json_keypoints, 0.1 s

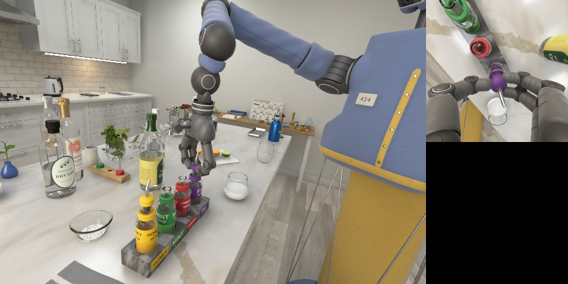R 716 -176 146, 1 -6 -100, 9 -99 6, 15, tips 0 -20 154, 15 18 157, -15 18 157. Base. Camera 967 364 423, -46 -84 -29, -88 46 9
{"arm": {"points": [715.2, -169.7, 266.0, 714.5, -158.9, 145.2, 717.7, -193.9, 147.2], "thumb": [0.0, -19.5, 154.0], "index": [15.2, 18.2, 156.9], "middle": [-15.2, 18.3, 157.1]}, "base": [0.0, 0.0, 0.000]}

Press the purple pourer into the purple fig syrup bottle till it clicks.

{"arm": {"points": [715.2, -171.2, 252.2, 714.4, -167.4, 131.8, 716.3, -187.6, 132.9], "thumb": [0.0, 2.0, 143.1], "index": [15.2, -2.1, 147.3], "middle": [-15.2, -1.8, 148.4]}, "base": [0.1, 0.0, 0.000]}
